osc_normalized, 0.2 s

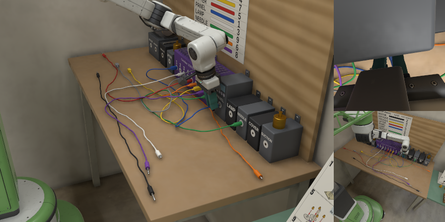R 723 -239 903, 24 0 -97, 1 -100 0, 16. Base. Camera 121 -1336 1553, 32 82 -48, 93 -37 -2

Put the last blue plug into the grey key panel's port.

[0.060, 0.002, 0.006, 0.011, -0.025, 0.001, 0.99, 0.000, 0.000, 0.000]
